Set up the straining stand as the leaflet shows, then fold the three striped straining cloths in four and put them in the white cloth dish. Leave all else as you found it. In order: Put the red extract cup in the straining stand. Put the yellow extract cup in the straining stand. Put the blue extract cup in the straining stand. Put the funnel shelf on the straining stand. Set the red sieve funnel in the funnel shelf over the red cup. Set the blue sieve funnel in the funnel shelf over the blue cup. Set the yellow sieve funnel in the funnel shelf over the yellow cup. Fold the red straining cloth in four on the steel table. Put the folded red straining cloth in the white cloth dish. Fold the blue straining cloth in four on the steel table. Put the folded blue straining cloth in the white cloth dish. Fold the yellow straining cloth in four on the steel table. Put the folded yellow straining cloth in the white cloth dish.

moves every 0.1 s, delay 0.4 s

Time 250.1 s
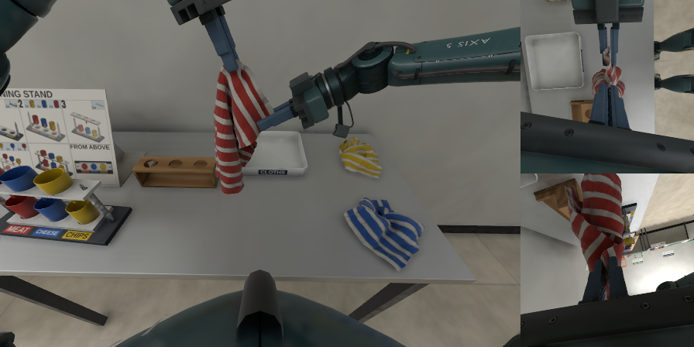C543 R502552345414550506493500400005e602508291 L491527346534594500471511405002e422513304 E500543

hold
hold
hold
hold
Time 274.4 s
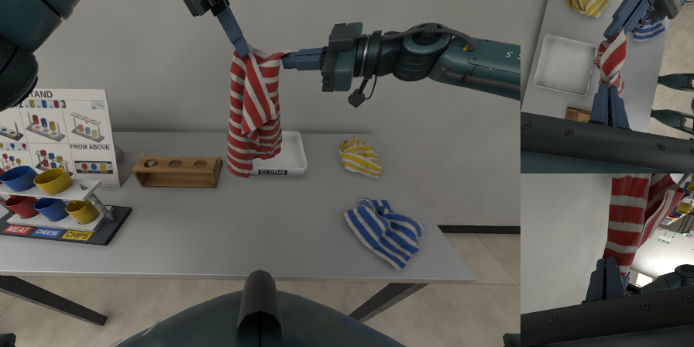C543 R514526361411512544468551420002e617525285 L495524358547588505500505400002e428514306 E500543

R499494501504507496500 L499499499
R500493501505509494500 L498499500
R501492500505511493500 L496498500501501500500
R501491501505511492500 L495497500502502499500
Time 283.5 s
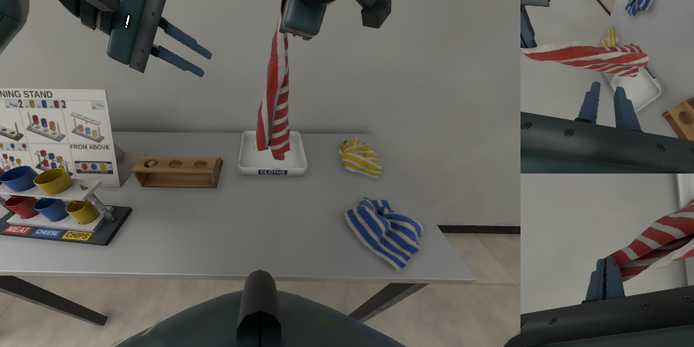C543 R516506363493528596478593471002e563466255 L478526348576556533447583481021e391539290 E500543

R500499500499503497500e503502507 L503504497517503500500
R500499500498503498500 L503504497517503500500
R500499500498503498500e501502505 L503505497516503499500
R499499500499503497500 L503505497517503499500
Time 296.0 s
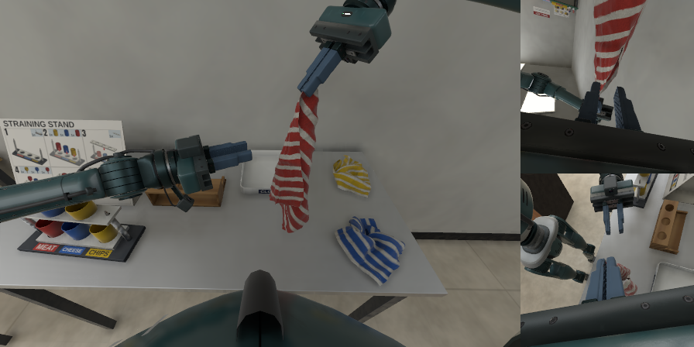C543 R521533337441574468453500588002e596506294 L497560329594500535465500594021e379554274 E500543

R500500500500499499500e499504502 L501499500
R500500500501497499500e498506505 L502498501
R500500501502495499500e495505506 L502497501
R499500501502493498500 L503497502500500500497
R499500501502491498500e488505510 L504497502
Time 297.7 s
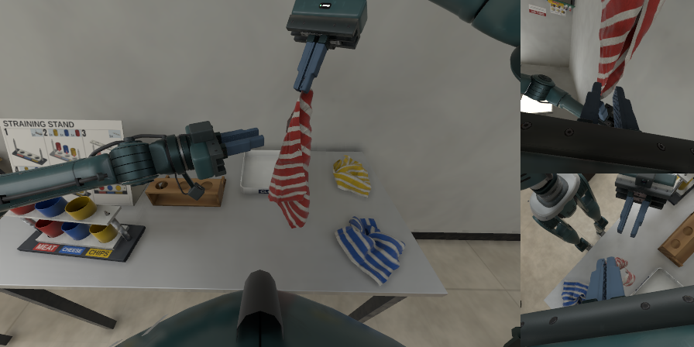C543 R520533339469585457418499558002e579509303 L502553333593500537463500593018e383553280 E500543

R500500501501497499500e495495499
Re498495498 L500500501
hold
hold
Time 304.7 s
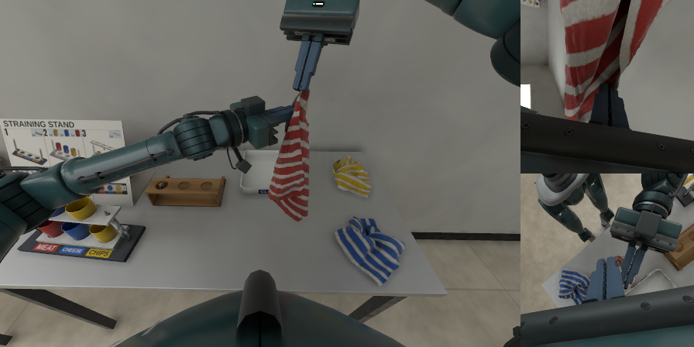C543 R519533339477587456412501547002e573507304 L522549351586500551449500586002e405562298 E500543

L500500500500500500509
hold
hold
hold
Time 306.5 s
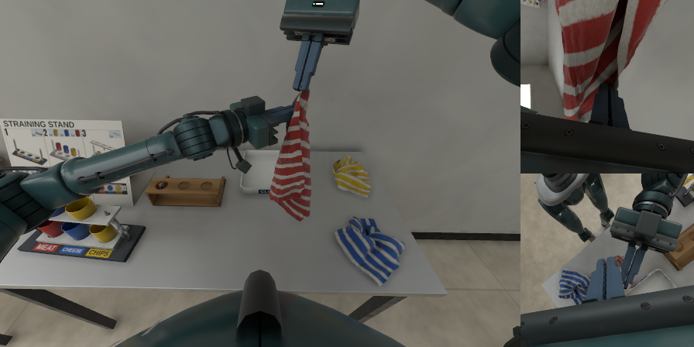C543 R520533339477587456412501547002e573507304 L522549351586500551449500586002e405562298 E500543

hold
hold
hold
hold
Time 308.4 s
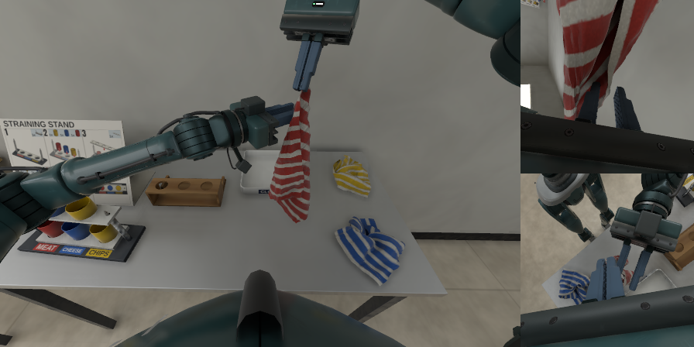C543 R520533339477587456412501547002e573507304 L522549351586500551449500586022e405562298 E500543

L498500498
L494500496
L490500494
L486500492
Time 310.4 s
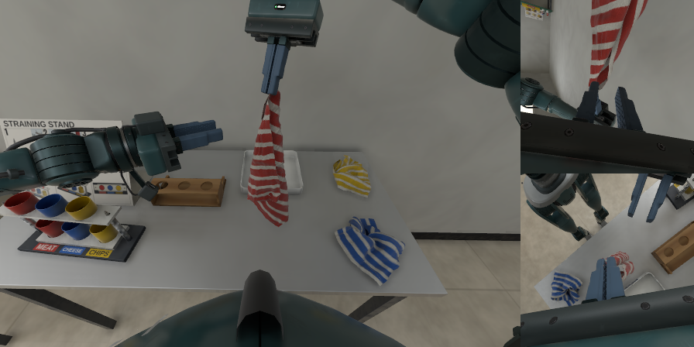C543 R505534338479590461412500547002e563507305 L482549331586508551449500586025e372539262 E500543

R490502499501500499500 L489504498498501504500e499491489
R490502499501500499500 L490502498498501504500e498500490
R490502499502500499500 L489502497498501504500e496507488
R490502499 L488504498497501504500e496509489
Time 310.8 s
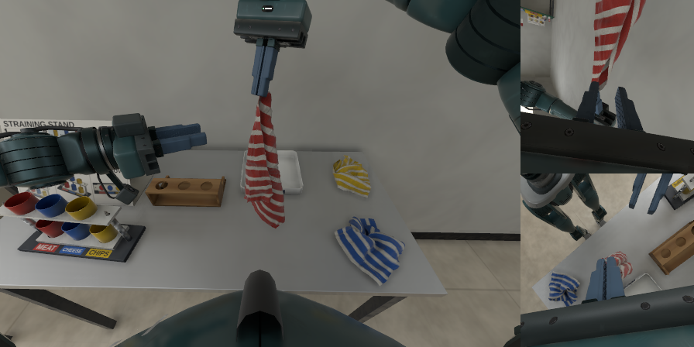C543 R501535338480590462412500547002e560506305 L475550328586512550450499587025e371530254 E500543

R490502498501500500500 L489505498497501504500e497509491
R485503499502500499500 L484506497497502506500e496512487
R475505498503500498500 L474508494495503510500e495521482
R469508496504500498500 L466511492494503513500
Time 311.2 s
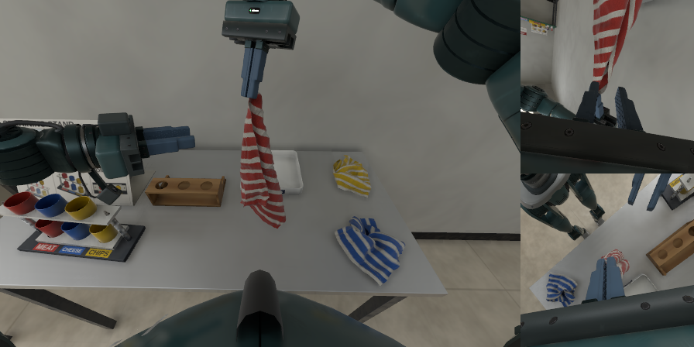C543 R496536337481591464412500547002e556505304 L470550327586518548452499587025e370529249 E500543

R472510496504500499500 L467513493493503513500
R483513498503500501500 L477512494493504514503
R497518500502500502500 L489513496494506514500
R507520501502501503500 L497514498495507514500
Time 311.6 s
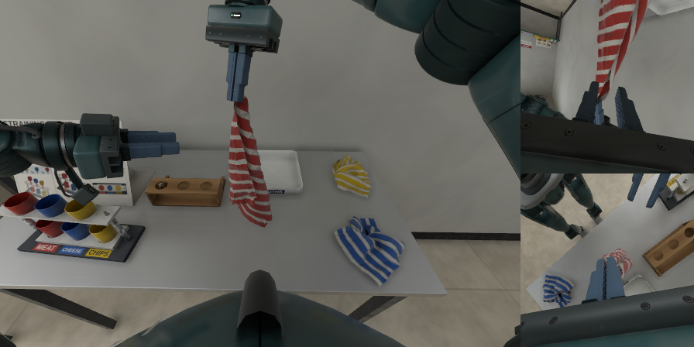C543 R489537336483593466412501547002e550506304 L462553325585529543455499589025e368536243 E500543

R510521500501501504500 L499514498495508514500e503480518
R510521499501501504500e526503504 L500514498495508514500e504485519
R512522500502500503500 L500514498495507513500e505486520
R516523500502500503500 L501514500496506513500e506487521
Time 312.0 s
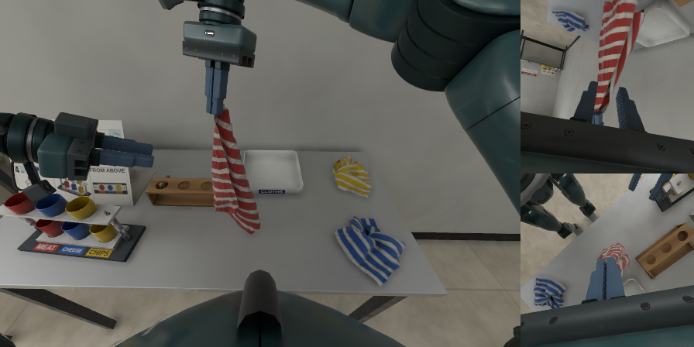C543 R481543335483594471412498547002e548507304 L452559323580550535460499592028e368539241 E500543

R523523500502501504500 L503513502497505511500e506489520
R527523500502501504500 L505514503498505510500e507490520
R528523500502501504500 L506513503499505509500
R529523500502501504500 L506513504498505509500
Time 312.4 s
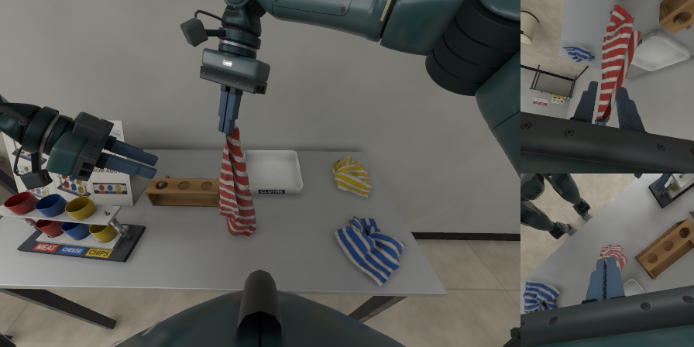C543 R486553335477594474413492548002e559509306 L451565322570568521472499596028e369531249 E500543

R529523500502500504500 L505513504498504509500
R529524500502500504500 L505514504498504510503
R529524500502501504500e532511491 L505513504499505510500
R529523499502501504500 L507513504499505509500
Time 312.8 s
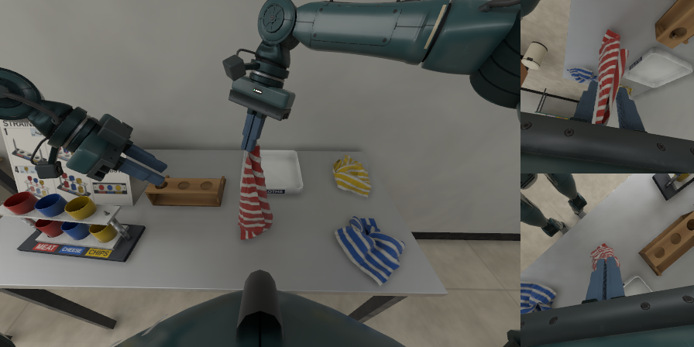C543 R497563335471593477414485549002e575513306 L453571323560579513480499598028e372526258 E500543

R529522499502501504500 L508515504499504509500
R529523500502501503500 L510516504499503508500
R529523501501500503500 L514517504499503508500
R530523500501500503500 L516518504499502508500
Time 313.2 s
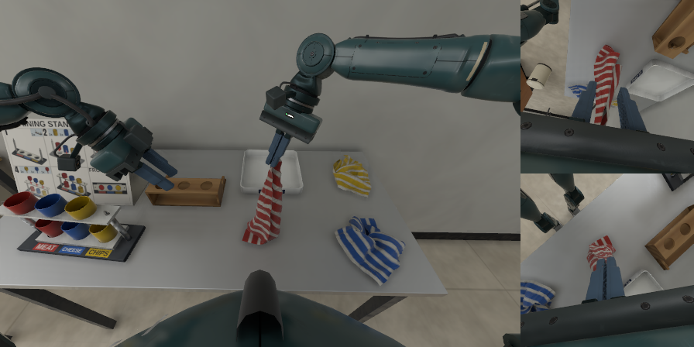C543 R510574335465592480416478549002e591519303 L455577325548587507487499599031e377521267 E500543

R531522500502501503500 L516518505500502507500
R530522500502501503500e522511484 L516518505500502507500
R530522499501500502500e520511484 L515518505500503507500
R530522500501500503500e518511484 L516518505500503507500
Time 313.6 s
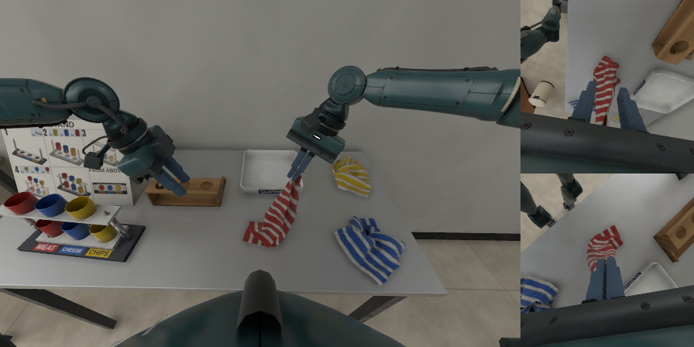C543 R523584336460590483418472549002e603526298 L460584326537593503493500600031e385516277 E500543

R529522500502501503500 L516517505500502508500
R529521500502501503500 L516517504500502508500
R529520500501501503500 L516516503500501507500
R528519500502501503500 L516516503500500506500
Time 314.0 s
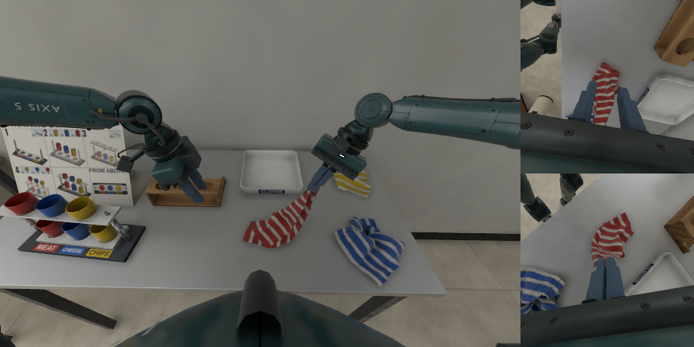C543 R536595335455588486419467549002e613532291 L467593329526597501497500600031e395514288 E500543

R526517500502500503500 L516515503500500505500
R524515500501500503500 L515513503500500505500
R521514500501501502500 L513512503500500505500
R519513500501501502500 L511510502500500504500
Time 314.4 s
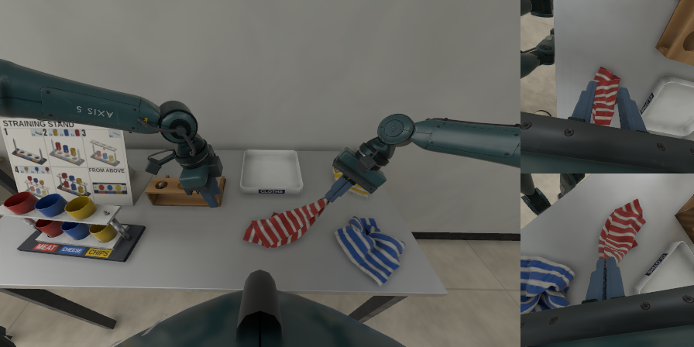C543 R549604335451586488422462549002e620538284 L474600331514599500499500600031e407513297 E500543

R516511500501500502500 L510509501500500503500
R514509500501500501500 L509508502500500503500
R511507500501500501500 L507506502500500503500
R509506500 L505505501
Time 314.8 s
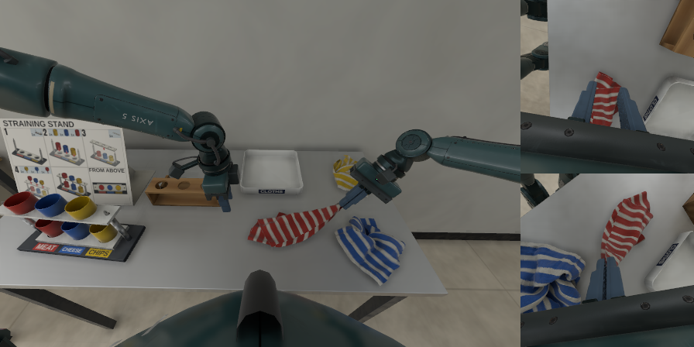C543 R560611335447584491424458549002e624542278 L481606332506600500499500600031e419514303 E500543

R507504500 L504504500500500501500
R504502500500501501500
L501501501
hold
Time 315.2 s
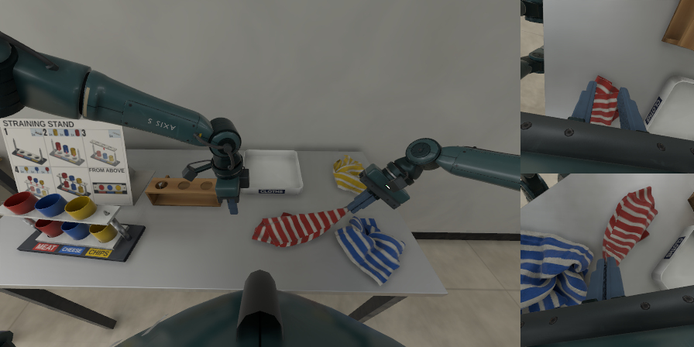C543 R567615335445583492425455549002e626544275 L485609333501600500499500600031e426516306 E500543

L500500500
hold
hold
hold
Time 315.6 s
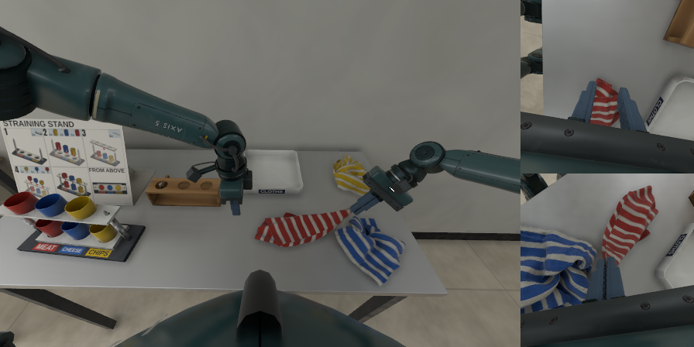C543 R569616335444582493426454549002e627545274 L486611333500600500499500600031e427516307 E500543

hold
L501500500500502500500e503497500
L501501500500506501500
R500501500 L502502500500509501500
L503502499500511500500
L504502499500514500500
L505503499500518500500
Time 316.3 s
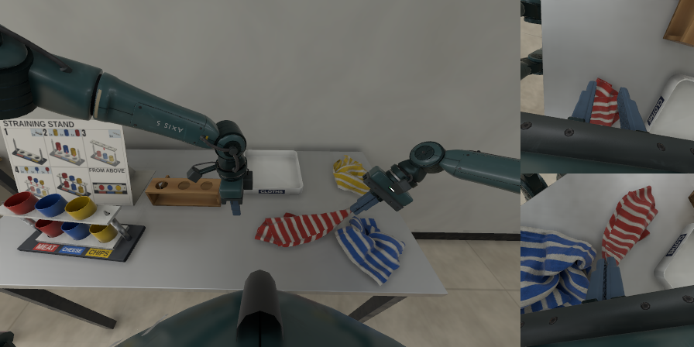C543 R569616335444583493426454549002e627545274 L486611333500600500502500600031e428516307 E500543

L506504499500520500500
L507505499500523501500
L507505499500526501500
L508505499500527500500
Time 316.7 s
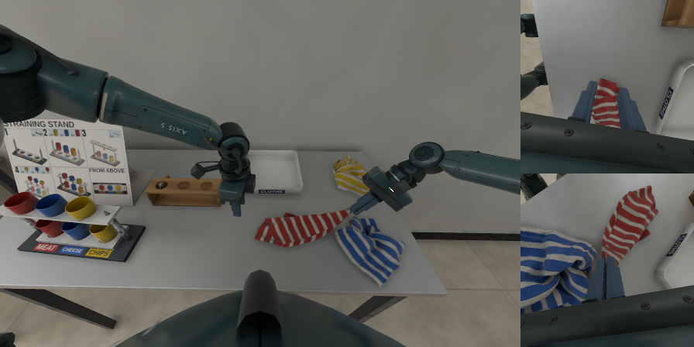C543 R569617335444583493426454549002e627545275 L488612333499600500521500598031e429517307 E500543

L508505499500529500500
L509505499500531500500
L510506498500533501500
L510506498500535501500
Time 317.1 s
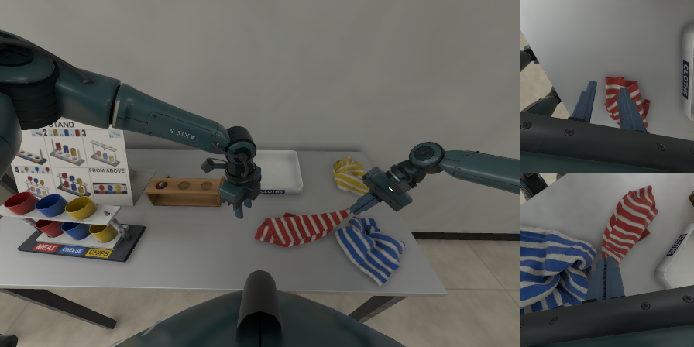C543 R568617335444583493426454549002e627545275 L490614332499600500555501583031e431520309 E500543

L510506498500536500500
L511506497499537500500
L512506497499538500500
L512506497500537500500
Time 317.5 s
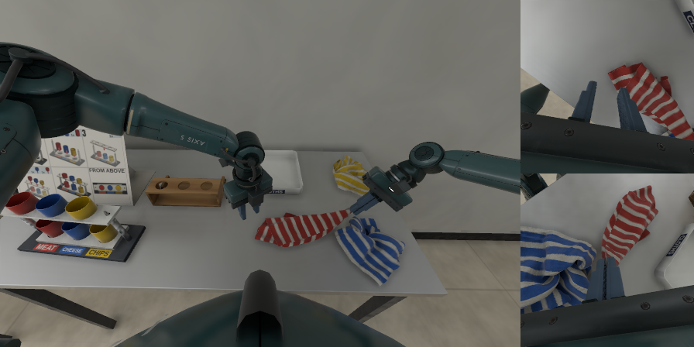C543 R568617335444583493426454549002e627545275 L495616332498600500588502548031e434524310 E500543

L511506497500537500500
L511506497499538500500
L511506497499538500500
L512506496500537500500
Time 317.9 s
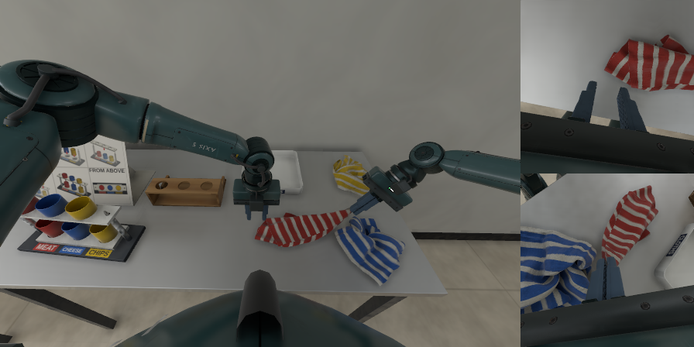C543 R568617335444583493426454549002e627545275 L500619331498600500600502493031e437528311 E500543

L512505496500536500500e505511501
L511505496499535499500e503513501
L510505497499534499500e505512501
L510505497500532500500e507511501
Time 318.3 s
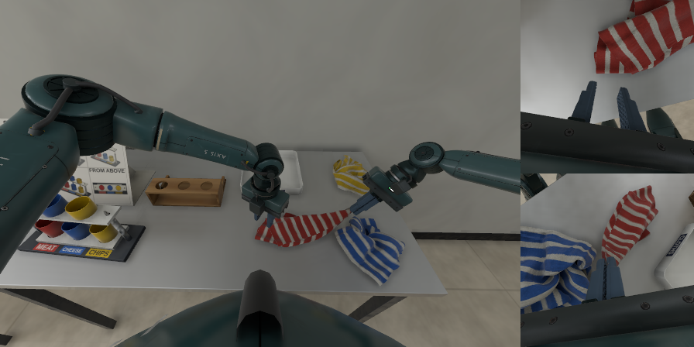C543 R569617335444583493426454549002e627545275 L505622329498600500579502439031e440532312 E500543

L510504496500530500500e505509500
L509504496500529499500e504506500
L508504496500527500500e505507501
Re500497501 L508503497500524500500e504507499
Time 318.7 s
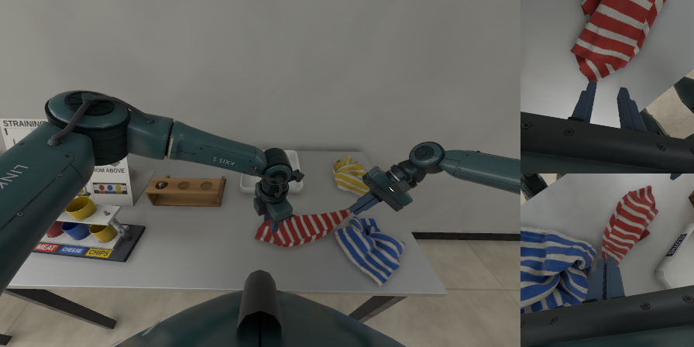C543 R569617335444583493426454549002e627545275 L510624327499600500538500407031e443538313 E500543

L507503498500521500500e505508500
L506502498500519499500
L505502497500517499500
L504502498500514500500
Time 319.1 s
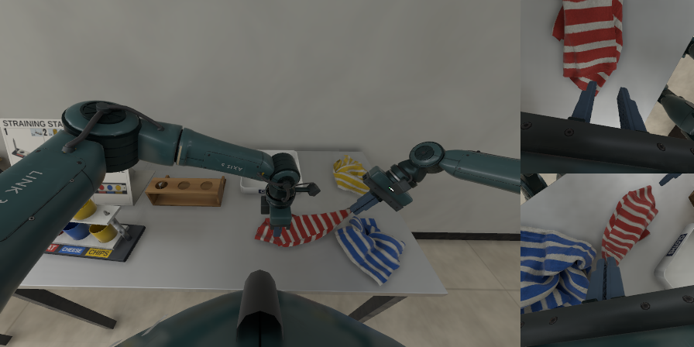C543 R569616336444583493426454549002e627545275 L513625326499600500496500400031e446541313 E500543

L504502498500511500500
L502501499500508500500
L501500500500504500500
L501500500500502500500
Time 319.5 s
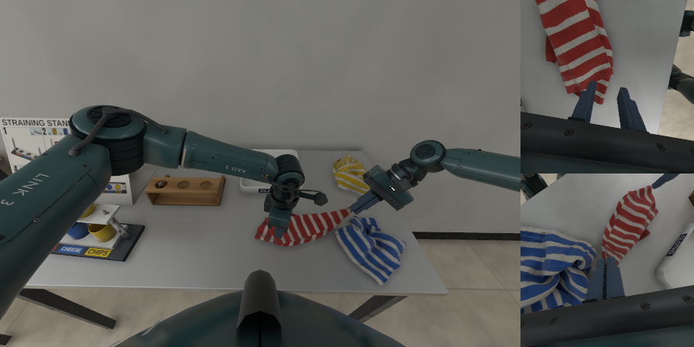C543 R569616336444583493426454549002e627544275 L516626325500600500468500405031e447542313 E500543

hold
hold
hold
L499503500
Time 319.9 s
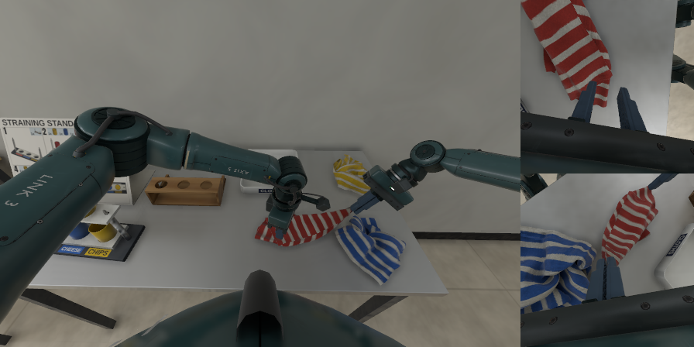C543 R569616336444583493426454549002e627544275 L517626324500600500458500409031e448543313 E500543

L499506500500500500504
L499508500
L500510500500499500506
L500514500
L500517500499500500503
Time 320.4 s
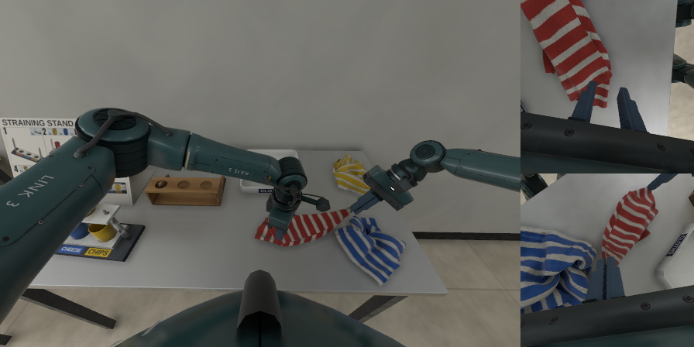C543 R569616336444583493426454549002e627544275 L517627324500600500458500409031e448543313 E500543

L500517500
L499517499
L499515500
L500513500
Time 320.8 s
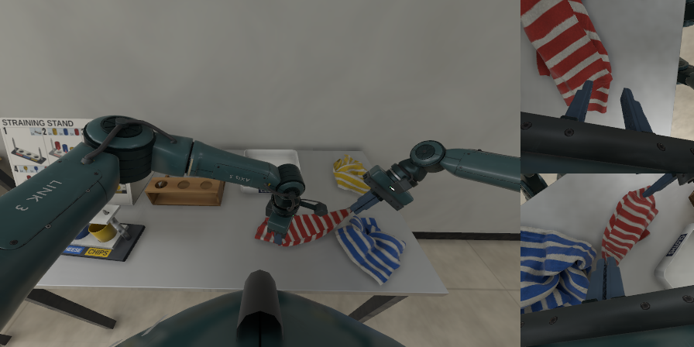C543 R568616336444583493426454549002e627544275 L517632324500600500459500409044e449546313 E500543

L500511500
L500509500
L500507500
L500505500
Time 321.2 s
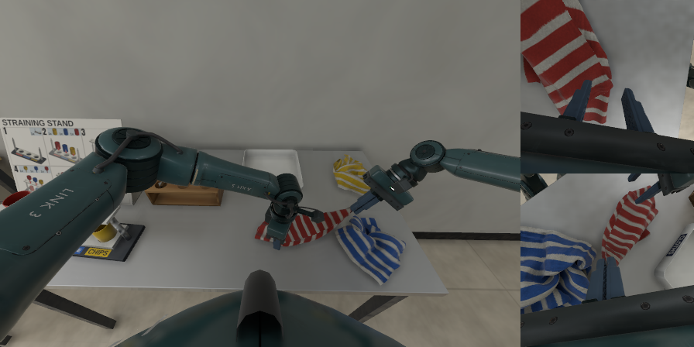C543 R569616336444583493426454549002e627544275 L517639324500600499458499409044e450551312 E500543

hold
hold
hold
L500500500
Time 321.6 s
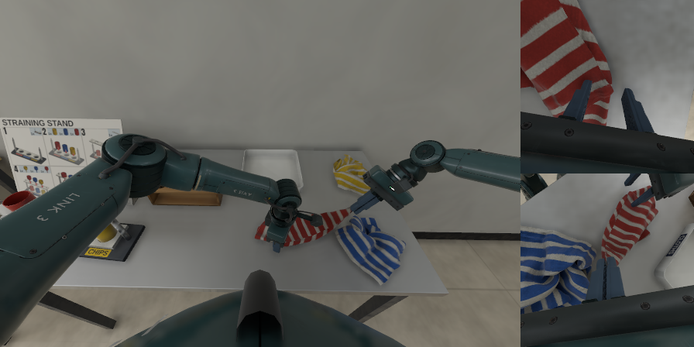C543 R569616336444583493426454549002e627544275 L517643324500600499458499409044e451554311 E500543

L500501500500500500496
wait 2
L500500500500500500497
hold
L500500499500500500497
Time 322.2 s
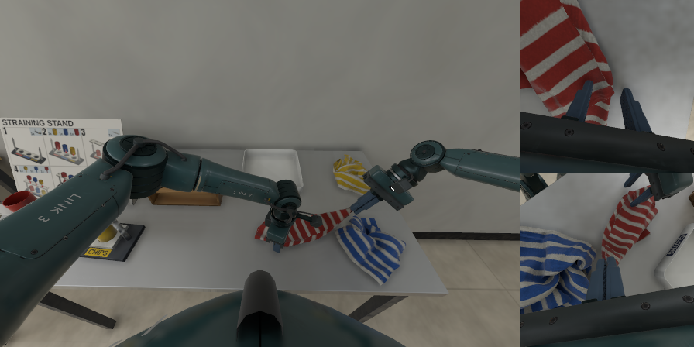C543 R569616335444583493426454549002e627544275 L517644324500600499458499409040e451554311 E500543

hold
L499499499500500500497
hold
L500499499500500500497
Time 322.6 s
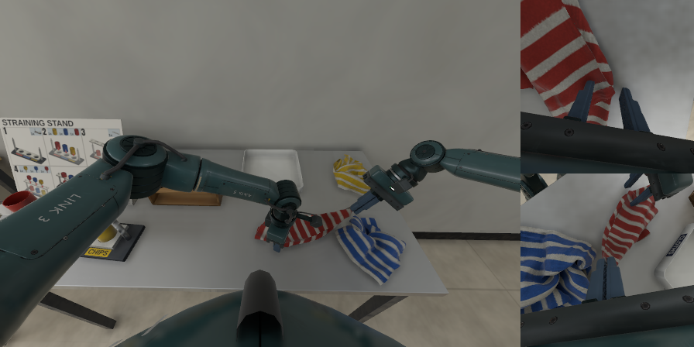C543 R569616335444583493426454549002e627544275 L517644324500600500458500409034e451554311 E500543

hold
L500499500500500500497
hold
hold
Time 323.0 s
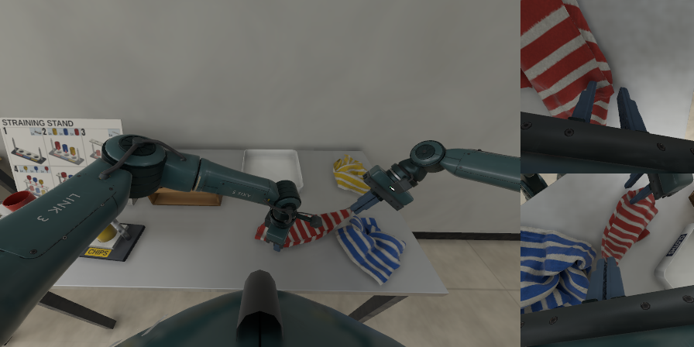C543 R569616336444583493426454549002e627544275 L516643324500600500458500409028e451554311 E500543

hold
L500501500
L500502500500500500496
hold
L500501501500500500497
hold
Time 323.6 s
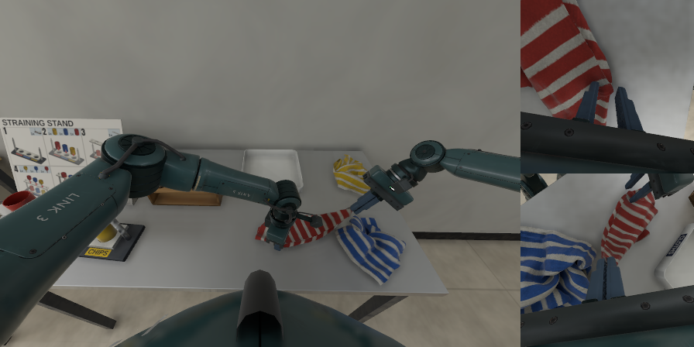C543 R569616335444583493426454549002e627544275 L516643324500600500458500409025e451554312 E500543

L501500501500500500497
L501500501
L501500501500500500497
hold
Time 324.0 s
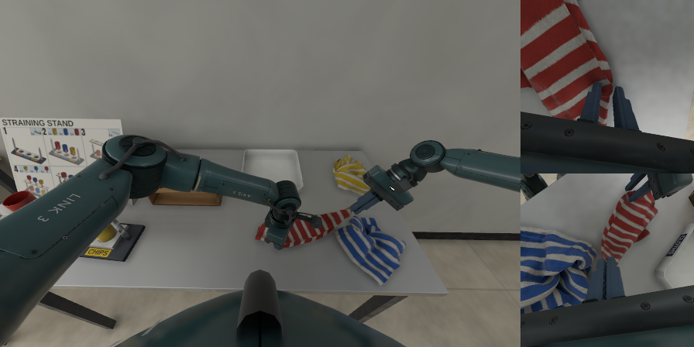C543 R569616336444583493426454549002e627544275 L516644324500600500458500409018e451554311 E500543

hold
hold
L500499501500500500497
hold
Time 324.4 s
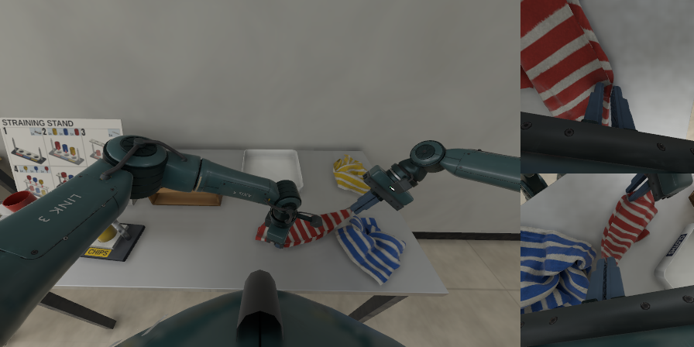C543 R569616336444583493426454549002e627544275 L517644324500600500458500409012e451554311 E500543

L500498500500500500497
hold
L500499500
hold
hold
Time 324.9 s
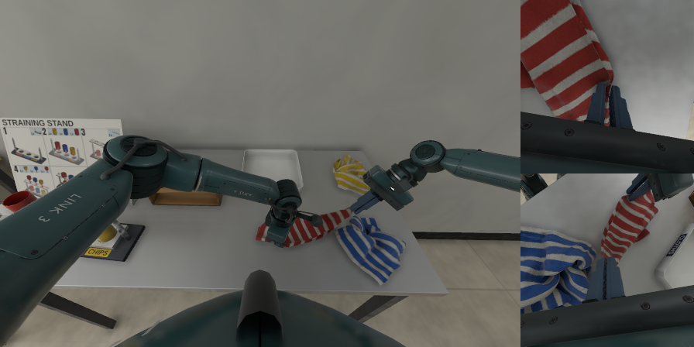C543 R569616335444583493426454549002e627544275 L517643325500600500458500409008e451554311 E500543

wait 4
L500498499
L499495498
L498491498
L498490497
L499490497
